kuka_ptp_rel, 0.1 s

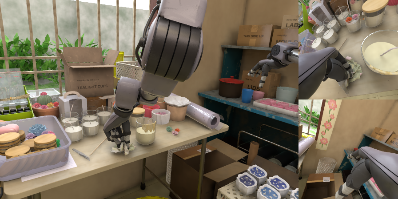R joints -10 6 112 9 -46 13, 485 -277 214, 32 19 -93, 94 -14 30, 96, tips 15 -12 123, 26 105 124, 5 106 125, -16 106 122, -40 102 103. L joints -31 15 97 1 -50 52, 225 378 15, -19 -25 -95, -72 -62 31, 0, tips 14 -39 125, 21 -51 126, 5 -49 125, -12 -43 56, -28 -40 51. Torso joints 588. Base. Camera -472 408 388, 95 -15 -27, -15 -99 4

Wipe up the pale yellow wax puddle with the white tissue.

; hold
